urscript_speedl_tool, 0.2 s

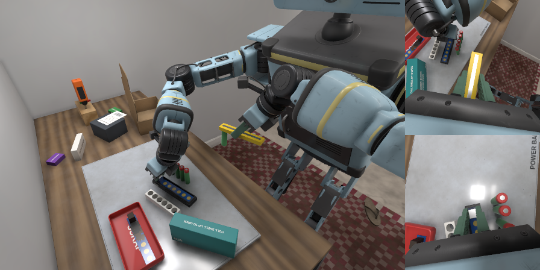R -166 541 540, -36 89 28, 61 0 79, 16. L 94 350 516, -46 82 35, 62 1 79, 24. Base. Camera 591, -2 57 82, 100 3 0

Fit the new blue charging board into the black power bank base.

speedl(in_tool([-0.001, -0.001, 0.003, 0.00, 0.00, 0.00]), a=5) # right
rq_move(240) # right
speedl(in_tool([0.000, 0.000, 0.000, 0.00, 0.00, 0.00]), a=5) # left
rq_move(221) # left
set_base([0.000, 0.000, 0.00])
